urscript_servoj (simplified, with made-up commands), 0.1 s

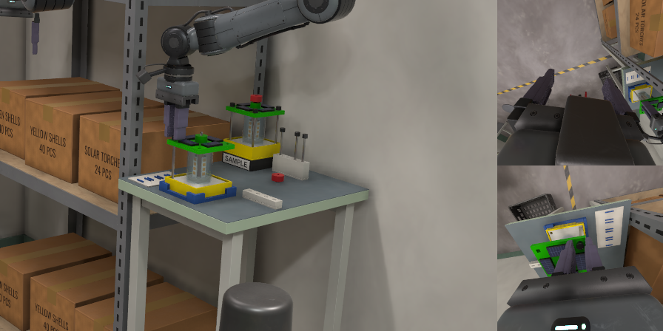R joints -13 19 -43 97 -14 -74 119, 212 -85 919, 0 0 -100, 86 51 0, 22. L joints -3 -9 18 107 -34 -103 15, 392 279 1072, 0 0 -100, 0 -100 0, 94. Torso joints 737. Base. Camera -1610 219 1339, 94 -25 -25, -24 -97 8
right: servoj([-0.2356, 0.3309, -0.7555, 1.6968, -0.2447, -1.2892, 2.0771])
right: rq_move(196)
left: servoj([-0.0565, -0.1521, 0.3173, 1.8603, -0.5989, -1.7967, 0.2590])
left: rq_move(0)
set_torso([0.737])
set_base([0.000, 0.000, 0.0000])

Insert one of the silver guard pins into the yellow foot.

right: servoj([-0.2358, 0.3310, -0.7557, 1.6978, -0.2447, -1.2894, 2.0769])
right: rq_move(182)
